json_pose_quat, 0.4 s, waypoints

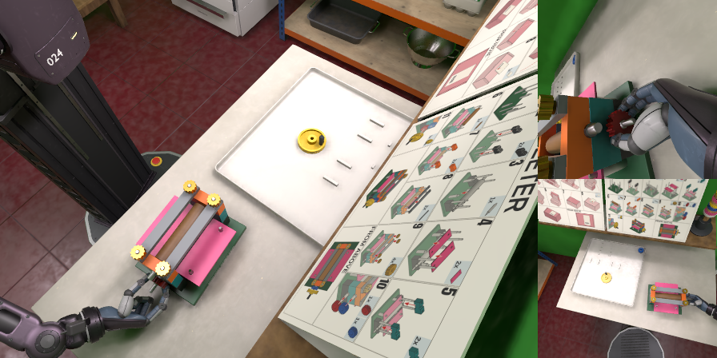R 421 -314 49, 12 99 -7, 75 -14 -64, 29, tips 11 17 104, 22 57 105, 6 59 105, -8 36 47, -18 35 43. Base. Camera 727 -376 802, -21 43 -88, 93 37 -4
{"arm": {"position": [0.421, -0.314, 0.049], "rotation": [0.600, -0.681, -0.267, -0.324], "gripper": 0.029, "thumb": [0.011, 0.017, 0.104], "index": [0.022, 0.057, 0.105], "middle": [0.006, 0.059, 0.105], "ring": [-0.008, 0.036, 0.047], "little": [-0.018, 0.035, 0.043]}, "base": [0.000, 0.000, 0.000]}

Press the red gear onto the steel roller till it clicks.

{"arm": {"position": [0.421, -0.316, 0.050], "rotation": [0.600, -0.680, -0.267, -0.325], "gripper": 0.031, "thumb": [0.011, 0.015, 0.104], "index": [0.022, 0.060, 0.105], "middle": [0.005, 0.062, 0.105]}, "base": [0.000, 0.000, -0.001]}
